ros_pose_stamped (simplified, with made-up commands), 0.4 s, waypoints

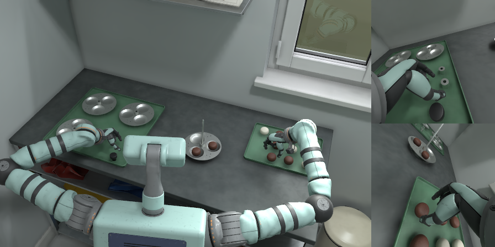R 572 -405 52, 0 1 -100, 61 79 1, 33, tips 13 8 105, 12 70 106, 5 37 62. L 540 226 54, 7 -47 -88, -99 -13 -1, 27, tips 13 -12 105, 12 -66 106, 5 -37 62. Base. Camera -476 -177 1155, 73 9 -68, 12 -99 0
right_pose: {position: {x: 0.5720, y: -0.4048, z: 0.0517}, orientation: {x: -0.324, y: -0.946, z: -0.003, w: 0.001}}
right_gripper: {position: 0.0328}
right_thumb: {thumb_x: 0.0127, thumb_y: 0.0080, thumb_z: 0.1045}
right_index: {index_x: 0.0122, index_y: 0.0702, index_z: 0.1055}
right_middle: {middle_x: 0.0052, middle_y: 0.0365, middle_z: 0.0621}
left_pose: {position: {x: 0.5397, y: 0.2258, z: 0.0538}, orientation: {x: 0.727, y: -0.640, z: 0.189, w: 0.161}}
left_gripper: {position: 0.0271}
left_thumb: {thumb_x: 0.0128, thumb_y: -0.0118, thumb_z: 0.1045}
left_index: {index_x: 0.0124, index_y: -0.0663, index_z: 0.1056}
left_middle: {middle_x: 0.0052, middle_y: -0.0368, middle_z: 0.0625}
base: {forward: 0.0000, left: 0.0000, turn_left: 0.000}

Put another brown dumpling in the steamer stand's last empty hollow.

right_pose: {position: {x: 0.5729, y: -0.4049, z: 0.0284}, orientation: {x: -0.324, y: -0.946, z: -0.003, w: 0.001}}
right_gripper: {position: 0.0232}
right_thumb: {thumb_x: 0.0128, thumb_y: 0.0144, thumb_z: 0.1045}
right_index: {index_x: 0.0128, index_y: 0.0628, index_z: 0.1055}
right_middle: {middle_x: 0.0053, middle_y: 0.0368, middle_z: 0.0613}
left_pose: {position: {x: 0.5398, y: 0.2258, z: 0.0538}, orientation: {x: 0.729, y: -0.638, z: 0.189, w: 0.162}}
left_thumb: {thumb_x: 0.0122, thumb_y: -0.0124, thumb_z: 0.1046}
left_index: {index_x: 0.0125, index_y: -0.0669, index_z: 0.1054}
left_middle: {middle_x: 0.0049, middle_y: -0.0368, middle_z: 0.0627}
base: {forward: 0.0004, left: -0.0008, turn_left: 0.000}
